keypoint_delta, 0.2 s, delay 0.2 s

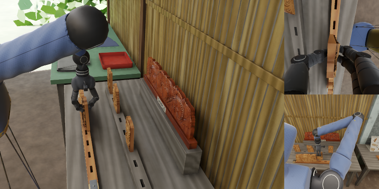R -256 698 1120, 1 100 0, -96 1 -27, 14, tips 0 -19 176, 15 18 178, -15 18 178. Base. Camera 898, 2 48 88, 100 -4 0

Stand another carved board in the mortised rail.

R491511499484500496510500503t500523489i500481492m500483493 B500500500
